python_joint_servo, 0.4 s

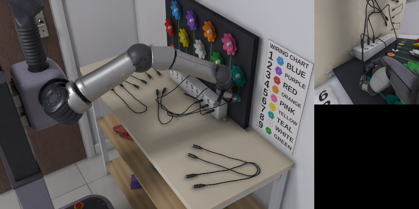R joints 120 9 -12 60 -132 44 27, 677 -256 121, 61 -30 -73, 0 93 -37, 2, tips 14 27 91, 16 47 92, 6 38 52, -8 36 47. Torso joints 724. Base. Camera -104 -1130 1013, 36 70 -62, 87 -50 -6
arm.servo_j([2.102, 0.165, -0.218, 1.039, -2.310, 0.772, 0.479])
arm.gripper.move(0.002)
arm.move_thumb(0.014, 0.027, 0.091)
arm.move_index(0.016, 0.047, 0.092)
arm.move_middle(0.006, 0.038, 0.052)
arm.move_ring(-0.008, 0.036, 0.047)
torso.move(0.724)
base.move(0.000, 0.000, 0.000)

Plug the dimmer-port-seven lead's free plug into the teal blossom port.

arm.servo_j([2.067, 0.167, -0.228, 0.969, -2.315, 0.803, 0.504])
arm.gripper.move(0.000)
arm.move_thumb(0.017, 0.049, 0.078)
arm.move_index(0.020, 0.028, 0.078)
arm.move_ring(-0.008, 0.035, 0.047)
